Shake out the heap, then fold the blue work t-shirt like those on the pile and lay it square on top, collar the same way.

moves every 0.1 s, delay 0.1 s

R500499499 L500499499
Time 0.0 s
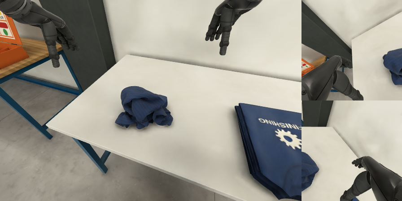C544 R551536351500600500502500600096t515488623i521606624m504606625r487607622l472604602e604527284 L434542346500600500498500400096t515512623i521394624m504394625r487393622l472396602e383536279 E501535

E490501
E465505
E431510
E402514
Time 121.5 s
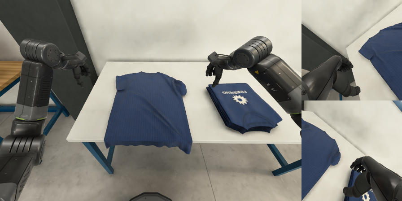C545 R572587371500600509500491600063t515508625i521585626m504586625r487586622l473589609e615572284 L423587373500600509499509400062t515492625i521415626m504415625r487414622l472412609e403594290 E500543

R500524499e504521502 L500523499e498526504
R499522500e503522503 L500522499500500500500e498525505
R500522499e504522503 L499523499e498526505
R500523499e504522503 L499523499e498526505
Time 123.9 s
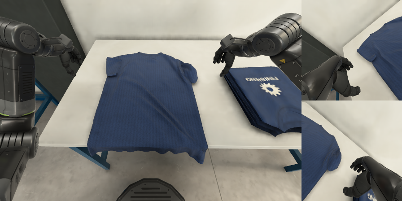C552 R572581358500600510500490600063t515508625i521585626m504586625r487586622l473589609e621566270 L422581359500600510499510400062t515492625i521415626m504415625r487414622l472412609e400593279 E500543

B548500500
B539500500
B527500500
B514500500
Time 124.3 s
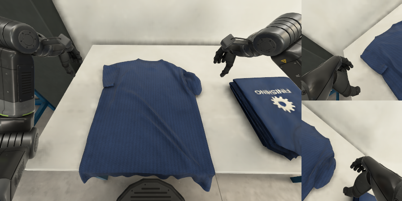C552 R572581357500600510500490600063t515508625i521585626m504586625r487586622l473589609e621566270 L422581358500600510499510400062t515492625i521415626m504415625r487414622l472412609e400593280 E500543

hold
hold
hold
hold
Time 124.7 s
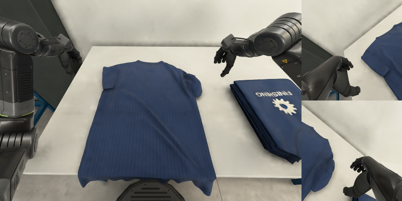C552 R573580357500599510500490599063t515508625i521585626m504586625r487586622l473589609e621566273 L422581358500599510499510401062t515492625i521415626m504415625r487414622l472412609e400593282 E500543

hold
hold
hold
hold
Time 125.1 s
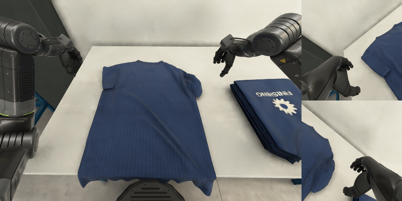C552 R572581357500600510500490600063t515508625i521585626m504586625r487586622l473589609e621566273 L422581359500600510499510400062t515492625i521415626m504415625r487414622l472412609e400593282 E500543

hold
hold
R496500503500501500500i500499500m500499500r500499500l500499500 L503501503m500501500r500501500l500501500
R492502507500502500500t500504500i500495500m500495500r500495500l500495500 L507502508500499500500t500496500i500504500m500505500r500505500l500505500
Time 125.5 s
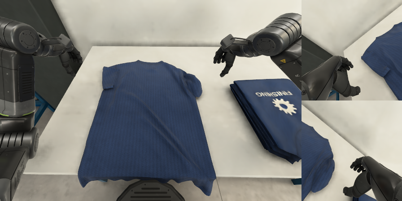C552 R572581358500599510500490599063t515508625i521585626m504586625r487586622l473588609e621566273 L422581359500600510499510400062t515492625i521415626m504415625r487414622l472412609e400593282 E500543

R486504513499504500500 L514505517499498500500
R480507519498506500500t500504500l499497500 L520507524499498500500t500496500i500504500
R474510526498509500500t500503500 L527510532499497500500i500501500
R469512531498510501500t500508500i500496500m500498500 L531513538499496500500t500493499i500504499m500503499
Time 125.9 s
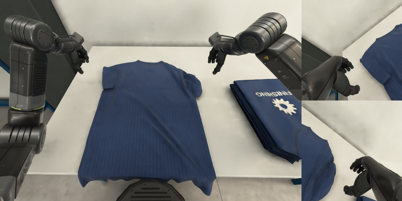C552 R567583364500600508507492599054t515512625i521581626m504581625r487581622l472583609e616567279 L428584366500600508501508400054t515488625i521419626m504419626r487419622l472417609e404592286 E500543

R466512533498511501500t500501500i500499500m500499500 L533514541499496500500t500500499i500501500m500501500
R465512534498511500500i500501500 L534514542499496500500t500501500m500499500
R465512534498511500500m500501500 L535513542500496500500
R465513534498511500500 L535513542500496500500m500499500
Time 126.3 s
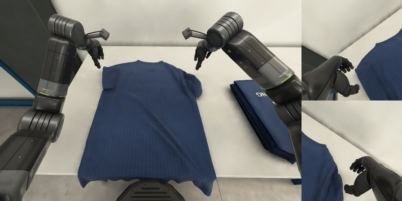C552 R554589377500600504521496598051t515514625i521580626m504580625r487581622l472583609e600567292 L441590382500600506507506400052t515487624i521420626m504420625r487419622l472417609e417588294 E500543

R466515533498511500500 L534515541500496500500
R468517531499510500500 L531518539499496500500
R472522529499508500500 L528523536500497500500
R476528525499506500500 L523527531500497500500
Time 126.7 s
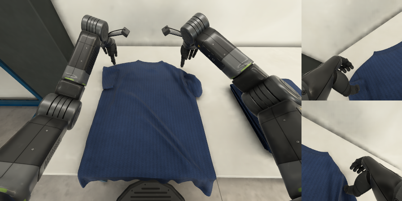C552 R541595390500600501535499594052t515514625i521580626m504581625r487581622l472583609e581565302 L454596398499600504512504401052t515487624i521420626m504419625r487419622l472417609e431580302 E500543

R483531519500504500500e466498507 L516530522
R488529513501503501500e477496504 L510528515
R494522507e486499503 L504523508
R496515503e490502502 L502516504
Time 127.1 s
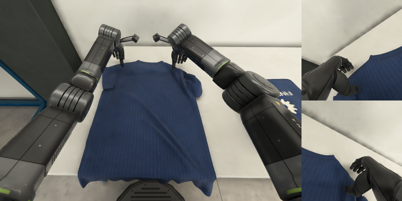C552 R535607397500600500540500592052t515514625i521580626m504581625r487581622l472583609e567564306 L460608407499600503514503401052t515487624i521420626m504419625r487419622l472417609e442574305 E500543

R498509501 L500508501
R500503500
hold
hold
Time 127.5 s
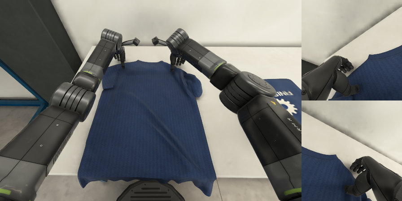C552 R534610398500600500540500592052t515514625i521580626m504581625r487581622l472583609e565565306 L460611408499600504514504401052t515487624i521420626m504419625r487419622l472417609e444573305 E500543

L500499498
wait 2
L500500498
R500500498 L500501498
R500501498 L500501498
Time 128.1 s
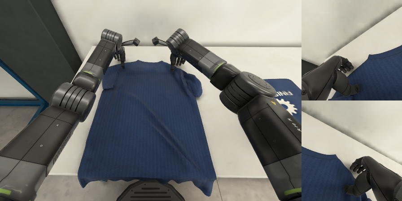C552 R534610398500600500540500592052t515514625i521580626m504581625r487581622l472583609e565565306 L460611408499600504514504401052t515487624i521420626m504419625r487419622l472417609e444573305 E500543

R500502499 L500501498
R500501499 L500501498
R500501499 L500502498
R500501498 L500502498
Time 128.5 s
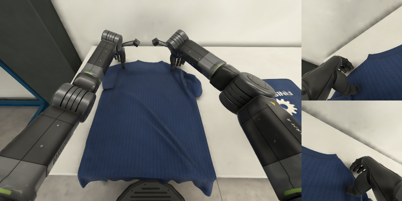C552 R534611398500600500540500592052t515514625i521580626m504581625r487581622l472583609e565565306 L460612408499600504514504401052t515487624i521420626m504419625r487419622l472417609e444574305 E500543

R501502499 L500503498
R500502499
R500502499 Lt501500500
R500502499 L499502498
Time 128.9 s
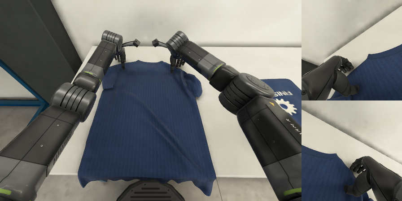C552 R534612398500600500540500592052t515514625i521580626m504581625r487581622l472583609e565566306 L460612408499600504514504401052t514487624i521420626m504419625r487419622l472417609e444573306 E500543

R500502499
hold
hold
Rt500505500i500495500m500495500r500495500l500495500 L500502499t501495500i500505500m500505500r500505500l500505500
hold
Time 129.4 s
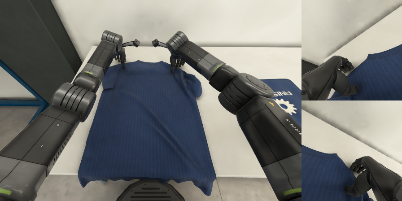C552 R534613398500600500540500592052t515514624i521580626m504580625r487581622l472583609e565566306 L460612408499600504514504401052t515486624i521420626m504420625r487419622l472417609e444573306 E500543

Ri500495500m500495500r500495500l500495500 Li500506500m500505500r500505500l500505500
Rt500505500i500494500m500495500r500495500l500495500 L499501499t501496500i500506500m500505500r500505500l500505500
Ri500494500m500495500r500495500l500495500 Lt500496500i500506500m500505500r500505500l500505500
Rt501505500i500494500m500495500r500494500l501495500 Lt500496500i500507499m500505500r500505500l500505500
